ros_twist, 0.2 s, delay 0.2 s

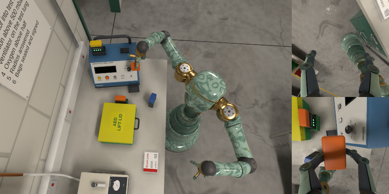R 203 -412 264, 20 -16 -97, -61 -79 0, 29, tips 0 -29 96, 0 11 97. L 349 272 208, 0 0 -100, 0 -100 0, 83, tips 0 50 96, 0 -49 97. Camera 575 101 1245, -26 -29 -92, -75 66 1

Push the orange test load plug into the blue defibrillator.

right_twist: {linear: {x: -0.053, y: -0.227, z: 0.028}, angular: {x: -0.02, y: 0.01, z: 0.04}}
right_gripper: {position: 0.014}
right_thumb: {thumb_x: 0.000, thumb_y: 0.000, thumb_z: 0.000}
right_index: {index_x: 0.000, index_y: 0.000, index_z: 0.000}
left_twist: {linear: {x: 0.000, y: 0.000, z: 0.000}, angular: {x: 0.00, y: 0.00, z: 0.00}}
left_gripper: {position: 0.083}
left_thumb: {thumb_x: 0.000, thumb_y: 0.000, thumb_z: 0.000}
left_index: {index_x: 0.000, index_y: 0.000, index_z: 0.000}
